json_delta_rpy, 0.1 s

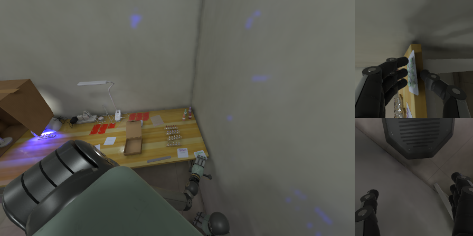R 255 -52 720, 0 0 -100, 0 100 0, 126, tips 0 -75 145, 23 74 147, 0 74 147, -23 74 147. L 559 158 753, 95 20 -26, -25 -7 -97, 22, tips 0 21 145, 23 -19 147, 0 -19 147, -23 -19 147. Camera 119 49 1574, 58 43 -69, 60 -80 0

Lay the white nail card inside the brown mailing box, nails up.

{"left": {"grip": 0.09, "thumb": {"thumb_x": 0.0, "thumb_y": -1.0, "thumb_z": 0.0}}}
